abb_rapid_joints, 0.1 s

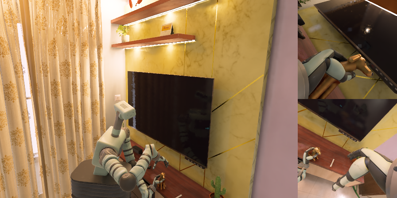R joints 80 76 -44 133 101 -80 78, 463 -123 930, -10 18 -98, 89 46 0, 81, tips 13 -10 103, 18 89 104, 3 90 105. L joints 32 -4 -43 47 22 137 -23, 489 112 684, 90 6 43, 19 -95 -25, 25, tips 12 -21 104, 15 -58 105, 3 -58 104. Torso joints 129. Camera 497 -1324 1672, -10 98 -20, 100 10 1
T_ROB_R: MoveAbsJ [79.8,76.3,-44.1,133.1,101.4,-80.1,77.9], vmax, fine, tool0;
T_ROB_R: g_MoveTo 80.6;
T_ROB_R: Set_thumb [12.6,-10.3,103.3];
T_ROB_R: Set_index [17.8,89.0,104.3];
T_ROB_R: Set_middle [3.4,89.6,105.3];
T_ROB_L: MoveAbsJ [32.3,-3.6,-43.3,47.0,22.0,136.8,-22.8], vmax, fine, tool0;
T_ROB_L: g_MoveTo 24.5;
T_ROB_L: Set_thumb [11.9,-20.8,103.6];
T_ROB_L: Set_index [15.4,-58.1,104.8];
T_ROB_L: Set_middle [2.9,-57.9,104.1];
Set_torso [128.9];

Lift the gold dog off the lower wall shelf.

T_ROB_R: MoveAbsJ [79.6,76.2,-44.2,133.0,101.2,-80.0,77.8], vmax, fine, tool0;
T_ROB_L: MoveAbsJ [33.5,-2.9,-46.6,45.9,23.6,140.0,-24.9], vmax, fine, tool0;
T_ROB_L: g_MoveTo 9.8;
T_ROB_L: Set_thumb [16.5,-51.3,92.3];
T_ROB_L: Set_index [16.7,-32.7,94.4];
T_ROB_L: Set_middle [3.0,-50.5,100.8];
